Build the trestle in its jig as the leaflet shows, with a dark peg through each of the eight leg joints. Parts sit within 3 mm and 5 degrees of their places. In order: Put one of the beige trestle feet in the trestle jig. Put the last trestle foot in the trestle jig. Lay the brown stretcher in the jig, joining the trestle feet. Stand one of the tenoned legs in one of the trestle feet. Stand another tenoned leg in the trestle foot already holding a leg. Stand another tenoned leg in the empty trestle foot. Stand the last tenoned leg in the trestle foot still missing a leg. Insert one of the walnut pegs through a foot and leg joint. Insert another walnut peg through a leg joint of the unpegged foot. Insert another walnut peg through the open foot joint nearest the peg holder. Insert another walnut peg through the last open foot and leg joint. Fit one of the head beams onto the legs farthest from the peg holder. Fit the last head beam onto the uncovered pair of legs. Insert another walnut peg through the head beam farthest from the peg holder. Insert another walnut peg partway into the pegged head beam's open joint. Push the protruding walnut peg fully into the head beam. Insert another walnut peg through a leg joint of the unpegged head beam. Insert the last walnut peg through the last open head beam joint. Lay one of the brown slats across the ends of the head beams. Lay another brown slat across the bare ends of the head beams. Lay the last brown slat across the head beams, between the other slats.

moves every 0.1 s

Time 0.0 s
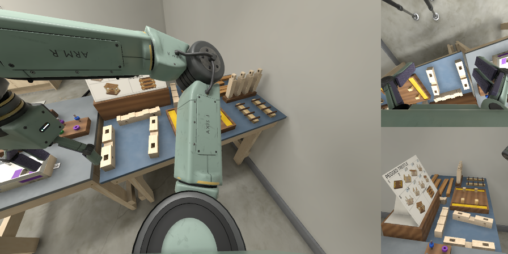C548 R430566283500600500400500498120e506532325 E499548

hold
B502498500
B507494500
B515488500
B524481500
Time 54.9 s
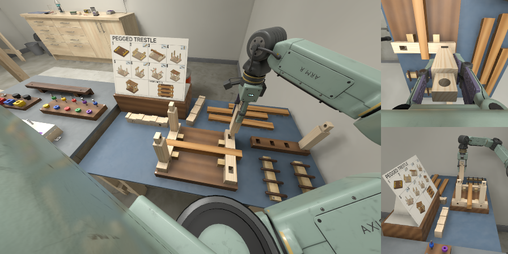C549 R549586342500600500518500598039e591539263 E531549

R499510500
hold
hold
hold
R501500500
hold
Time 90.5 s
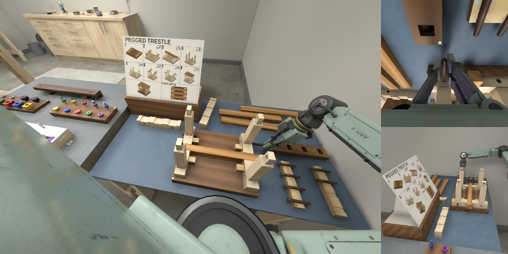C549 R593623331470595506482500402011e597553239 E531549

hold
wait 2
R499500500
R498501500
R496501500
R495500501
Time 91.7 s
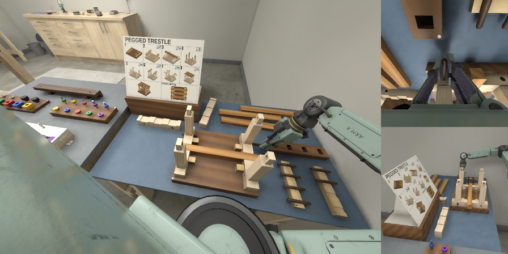C549 R589624332470595506482500402011e597552239 E531549

R494500501
R494500501
R494500501
R494500501
R494500501
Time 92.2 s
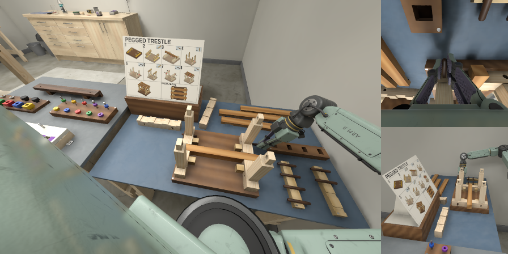C549 R586624332470595506482500402011e597552240 E531549

R494500501
R494500501
R495500501
R495500502
R494500502
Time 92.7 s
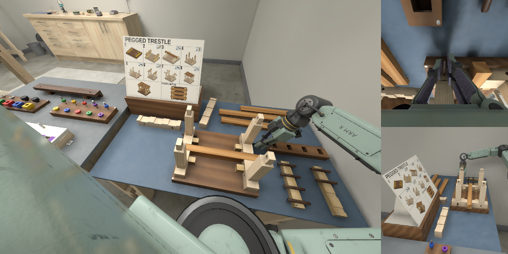C549 R583624333470595506482500402011e597551240 E531549

R494500501
R494500500
R495500500
hold
hold
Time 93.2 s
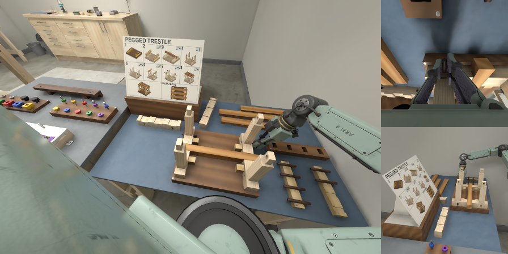C549 R580624333470595506482500402011e597551241 E531549

hold
R500500500500500500510
R500500500500500500509
hold
hold
hold
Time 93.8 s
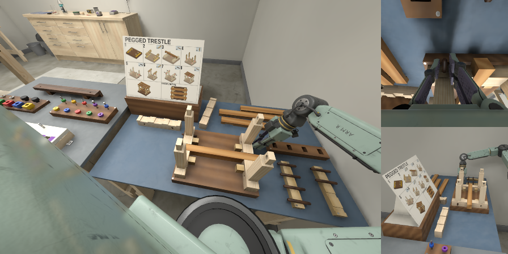C549 R580624333470595506482500402020e597551241 E531549

hold
R505500499
R516500497
R524500496
R525500497
R518501502
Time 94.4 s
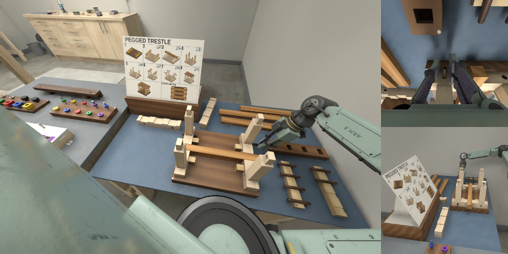C549 R588624332469595506482500402020e597552240 E531549

R509503510
R498503514
R490502510
R487500505
R487499502
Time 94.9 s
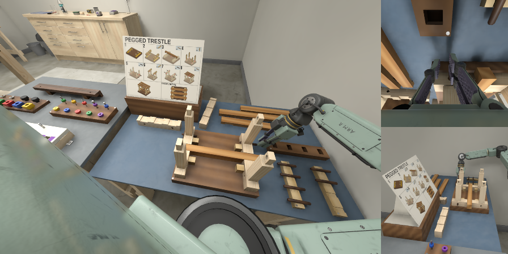C549 R588625337470595506482500402020e597553244 E531549

R490499501
hold
hold
R500500500
hold
R500495500
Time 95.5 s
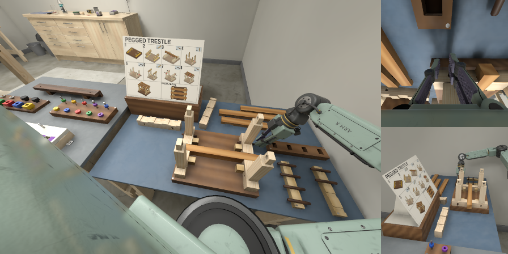C549 R585624337470595506482500402020e597552244 E531549

R500485498
R505478489
R512479472
R520485455500500500514
R524494442
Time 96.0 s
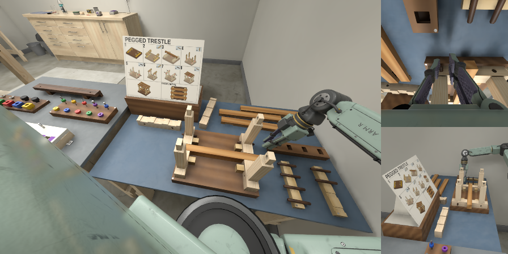C549 R590616326470595506482501402021e595547234 E531549

R526501437e490503445
R526506437e488507447
R527508436
R527510436
R525510440
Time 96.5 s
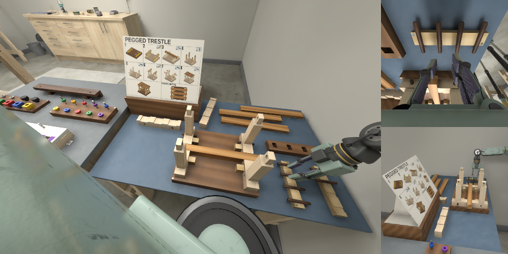C549 R603618294470595507482501402034e588550206 E531549

R523510446
R518508457
R513506470
R508504482
R503502493
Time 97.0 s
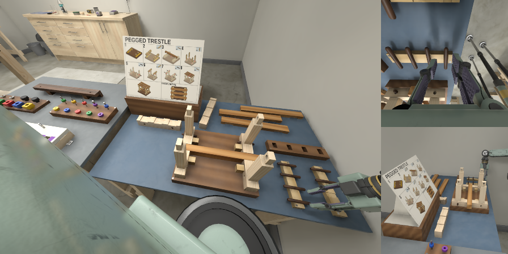C549 R611622274470595506482501402034e582552194 E531549

hold
hold
R500512500500500500490
R500524500
R500526500
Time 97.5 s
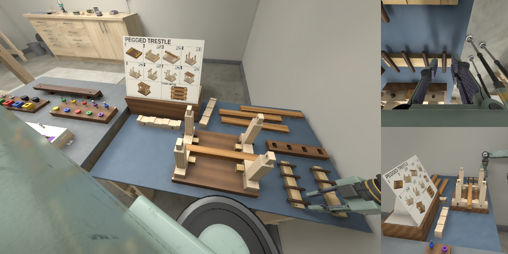C549 R612627273470595506482500402027e582554194 E531549

R500519501
R500510500
hold
hold
R500500500500500500476
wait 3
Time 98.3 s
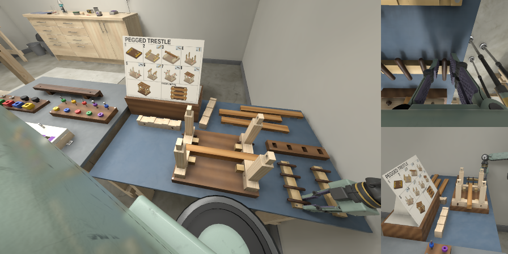C549 R612632273470595506482500402024e583557194 E531549

hold
hold
hold
hold
hold
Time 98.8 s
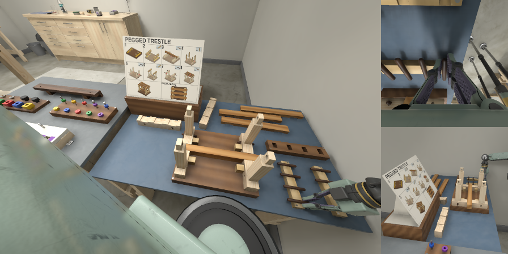C549 R612632273470595506482501402011e583557194 E531549

hold
R500498500
R499490501
R497480502
R487476508
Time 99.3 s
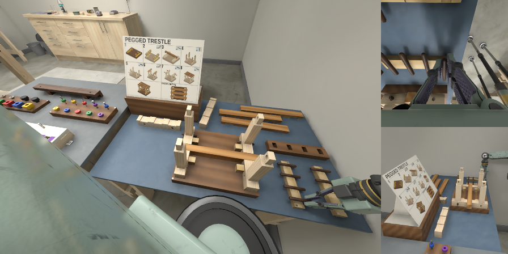C549 R611627274470595506482501402011e583555194 E531549

R475478515
R463487522
R456495527e503494508
R457501527e505498509
R465504522e505499508
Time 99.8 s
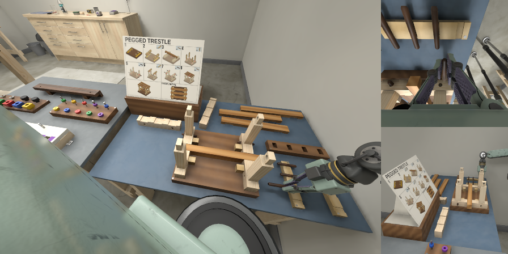C549 R591622286470595506482500402011e583549197 E531549

R475504515e505501509
R483503510
R492502505
R497501502500500500500
hold
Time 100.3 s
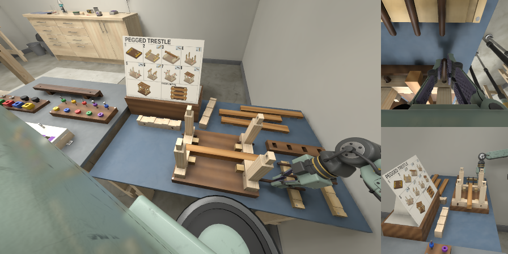C549 R585624289470595506482500402011e584549199 E531549

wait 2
R499500500
R498500501
R496500501
R495499501
R495499501
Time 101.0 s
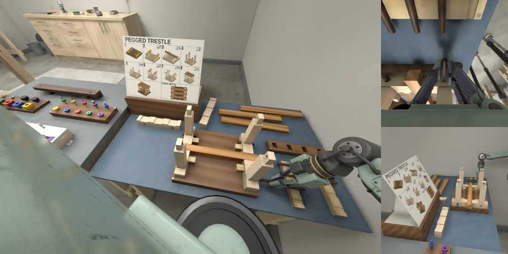C549 R584623290470595506482500402011e584549199 E531549

R494500501
R494500501
R494500501
R494500501
R494500501
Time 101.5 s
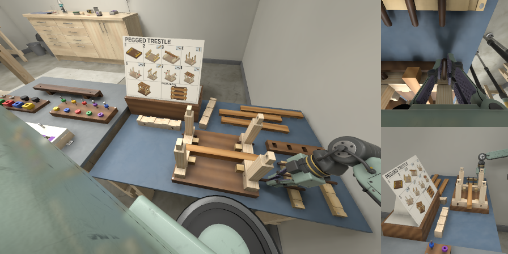C549 R581623290470595506482500402011e584548199 E531549

R494500501
R494500501
R494500501
R495500501
R494500501
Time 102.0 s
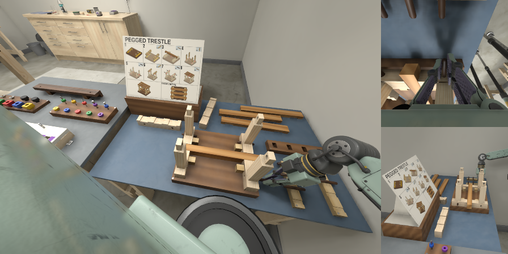C549 R578623291470595506482500402011e584548199 E531549

R494500501
R494500501
R494500501
R494500501
R494500501
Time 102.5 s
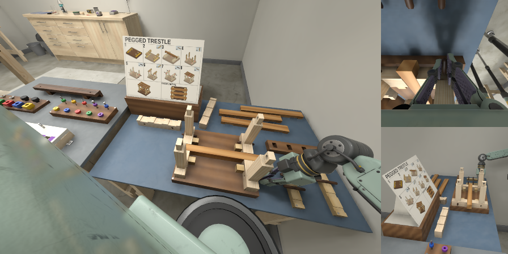C549 R575623291470595506482500402011e584547200 E531549

R494500501
R496500501
hold
R500500500
hold
R500500500500500500510
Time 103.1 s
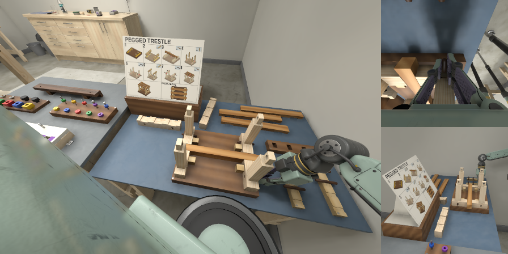C549 R573623292470595506482500402011e584547200 E531549

R500500500500500500509
hold
hold
hold
R508500499
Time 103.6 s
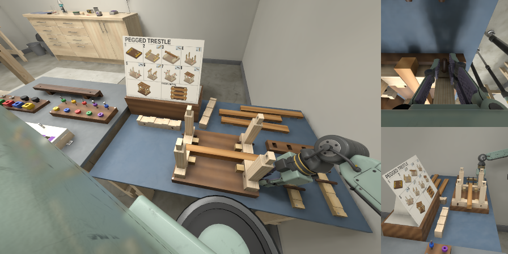C549 R573623292470595506482500402020e584547200 E531549

R519500496
R525500496
R524501498
R516502504
R506503511
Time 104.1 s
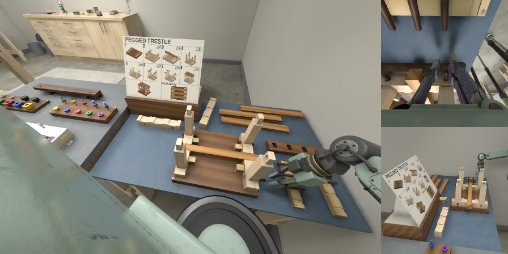C549 R583624292469595506482500402020e585549200 E531549

R496503512
R489501508
R486499504
R487499502
R491500501
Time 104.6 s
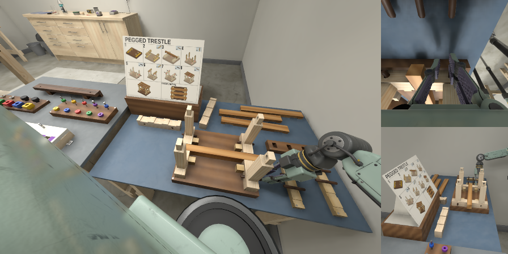C549 R578624295470595506482500402020e586548203 E531549

hold
hold
R500498500
R501491500500499500500
R502483500500497500514
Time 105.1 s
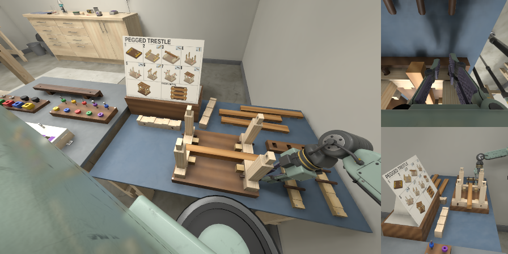C549 R578622295470595505483500401020e586547203 E531549

R507481500500489500500
R512484500500480500500
R518489500500472500500
R520493499500468500500
R521497499500467500500
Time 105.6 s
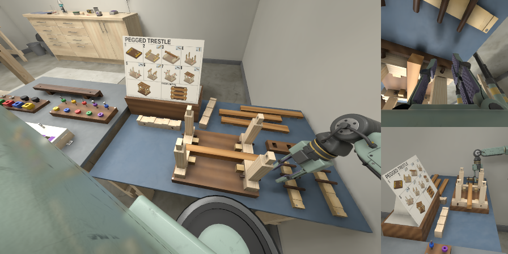C549 R585615295470595493526501403034e589548209 E531549

R521499499499466500500
R522500499499465500500
R522501499500465500500
R522501499500466500500
R521501499500466499500
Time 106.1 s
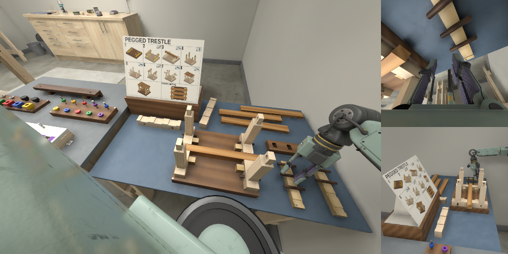C549 R597615294480595476577500436034e593551219 E531549

R521502500500466499500e503498513
R521503500500466499500e500491511
R522503499500466500500e500492508
R522503499500465500500
R522503500500466500500
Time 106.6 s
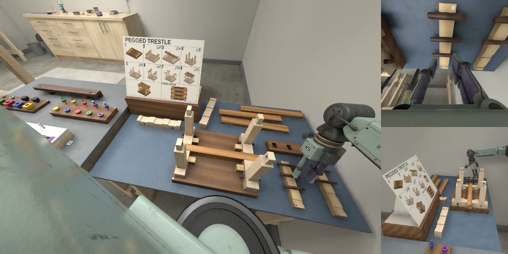C549 R608617294497595469600501492034e594550224 E531549

R522503500500466499500
R522503500500466499500
R522504500500466500500
R522504500500466500500
R521504500501466500500
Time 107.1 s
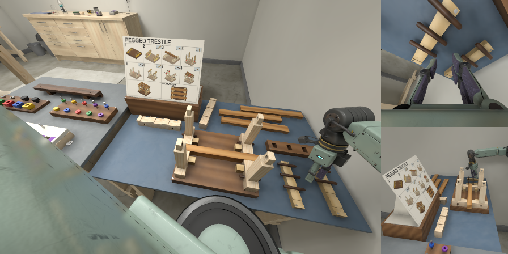C549 R619619294515595473586500550034e594551222 E531549

R521504500501465500500
R522504501500465500500
R522505501500466499500
R521505501500467499500
R519504500500469500500
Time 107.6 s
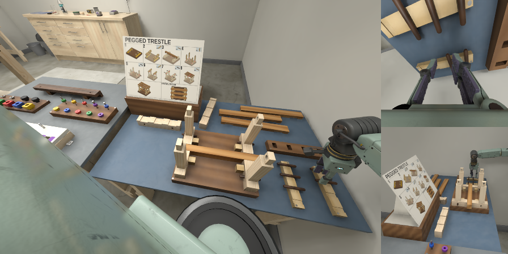C549 R631621294528595487542500591034e593553215 E531549

R516503500500474500500
R511502500500482500500
R508501500500487500500
hold
hold
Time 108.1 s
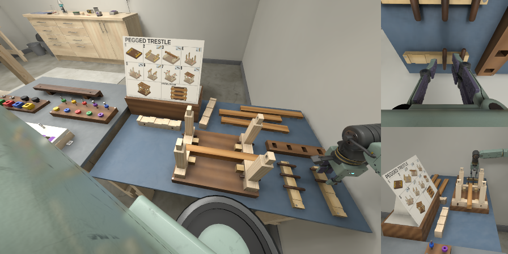C549 R635622294530595494518500598034e592555211 E531549

hold
R500513500500500500490
R500525500
R500527501
R500520500500500499472e502513499
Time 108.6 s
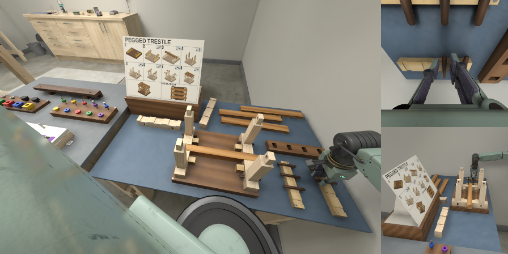C549 R635631294530595494518500598023e593559211 E531549

R499510500
hold
hold
hold
hold
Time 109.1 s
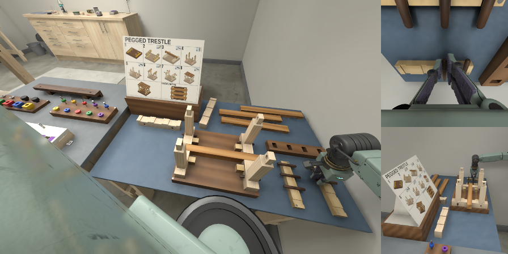C549 R635632294531595494518500598011e593561211 E531549

R500498500
R500485500
R497470501
R486454505
R474447511
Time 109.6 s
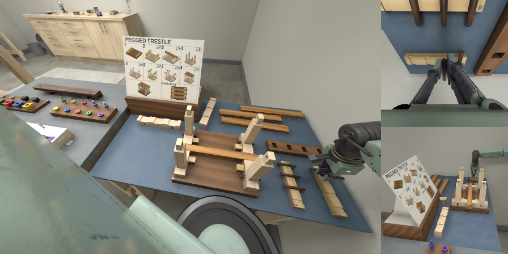C549 R631618296531595495518500598011e592555211 E531549

R462449516
R451457520
R443467522
R437474523500500501500
R435481521
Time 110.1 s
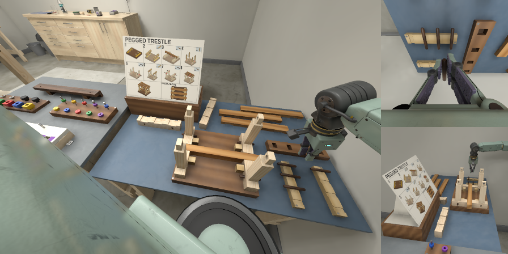C549 R604599306532595495518500598011e590541218 E531549

R434486518e505495527
R431489516e509503532
R432492514e505497536
R431494514
R430496513
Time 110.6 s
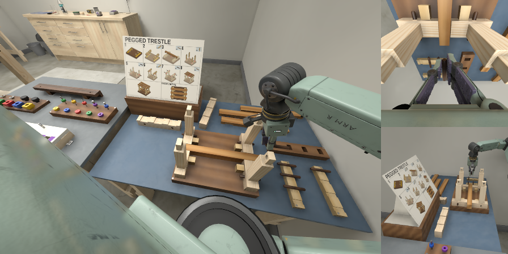C549 R569594314531595495518500598011e591536234 E531549

R431498513e499494552
R431500512e497499559
R430501513e490494563
R430501513e485498568
R429501513e479500570
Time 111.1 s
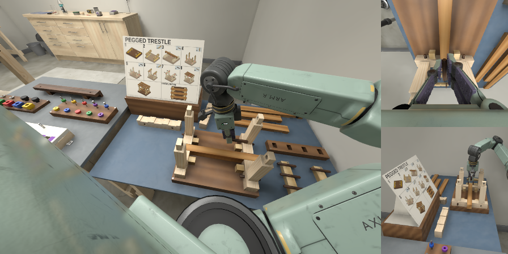C549 R534594320531595495518500598011e587532265 E531549

R430502513e474507573
R429502513e464502571
R429503513e456497564
R431503513e452503560
R431503512e449509557
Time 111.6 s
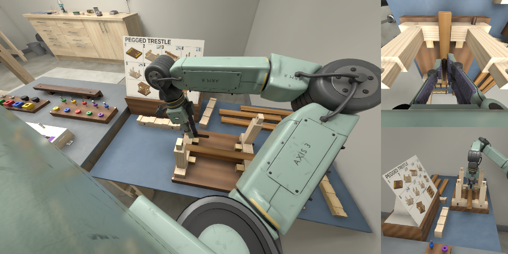C549 R497595327531595494518500598011e567533300 E531549

R431507512e444507550
R434509511
R440511505
R451512498
R465514488
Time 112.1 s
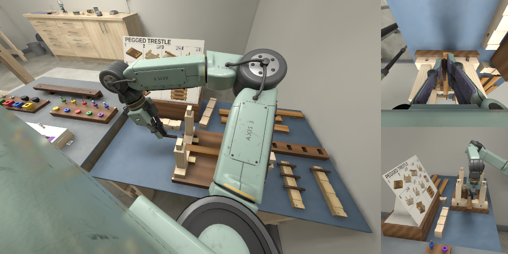C549 R467600329531595494518500598011e539535319 E531549

R480516478
R493524467e495509506
R502531463e503525510
R507539468e505531511
R507541477e503526509
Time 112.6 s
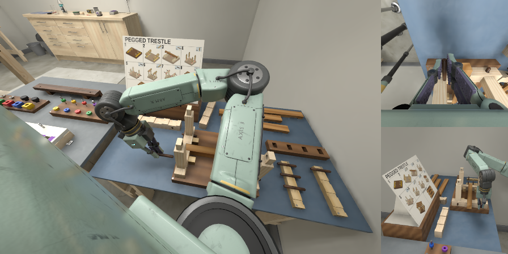C549 R466615313531595495518499598011e536543324 E531549

R505535487
R502524495
R500513499
R500504500
hold
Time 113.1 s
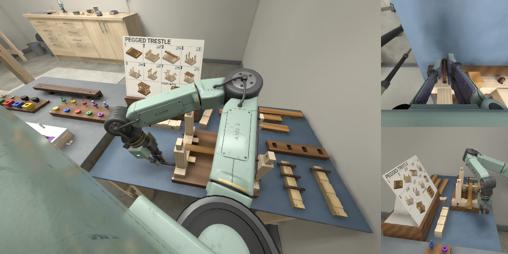C549 R467624311530595495518500598011e536548326 E531549

hold
hold
R501500500
R503500500
R505500500
R506500499
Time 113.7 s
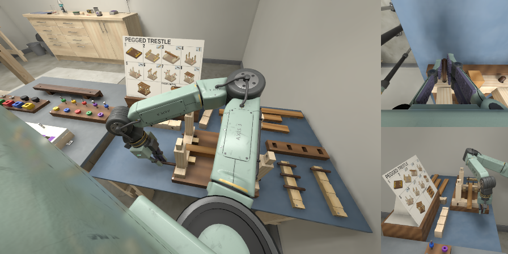C549 R468624311530595495518500598011e537548326 E531549

R506500499
R506500499
R506499499
R506500499
R506500499
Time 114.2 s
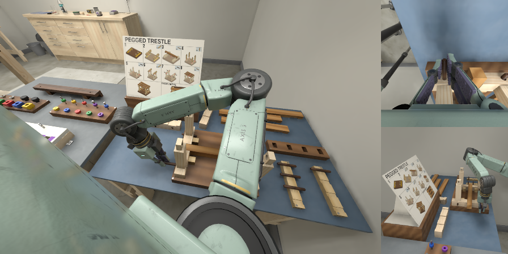C549 R471624310530595495518500598011e540548324 E531549

R505500499
R506500499
R506500499
R506500499
R506500499
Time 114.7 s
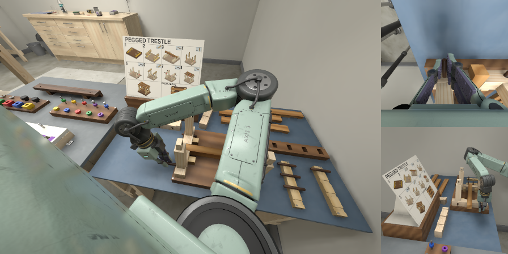C549 R474624310530595495518500598011e543548323 E531549

R506500499
R506500499
R505500499
R506500499
R506500499
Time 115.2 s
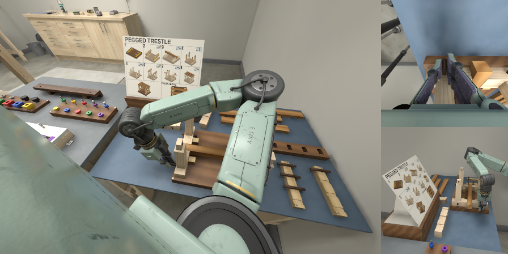C549 R477624309530595495518500598011e547547322 E531549

R506500499
R505500499
R503500499
hold
hold
R500500500500500500510
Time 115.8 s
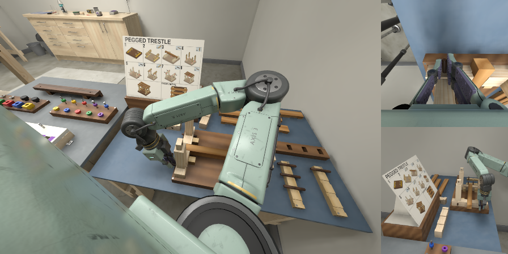C549 R479624309530595495518500598011e549547320 E531549

R500500500500500500509
hold
hold
R497500501
R487500502
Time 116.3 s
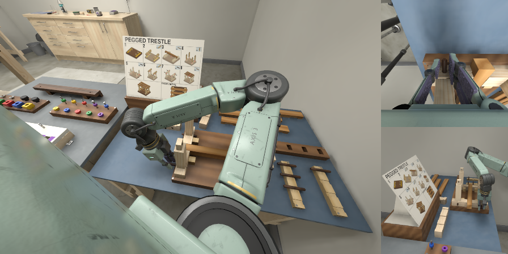C549 R479624309530595495518500598020e548547321 E531549

R478500503
R475501503
R478501500
R488502493
R499503488
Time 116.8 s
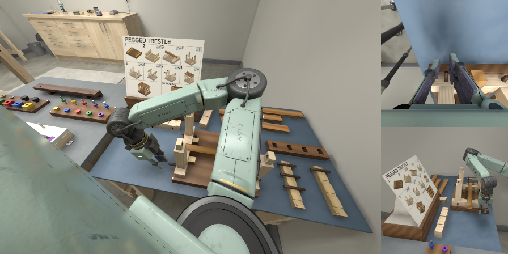C549 R469624309531595495518500598020e538548325 E531549

R509502490
R513500495
R513499498
R511499498
hold
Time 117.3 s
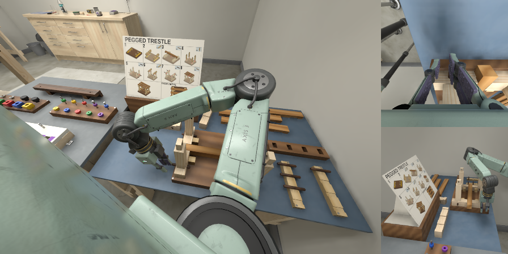C549 R474624306530595495518500598020e543547323 E531549

R502500499
hold
hold
R499489506
R496478515500500500536
R491475534500500501500
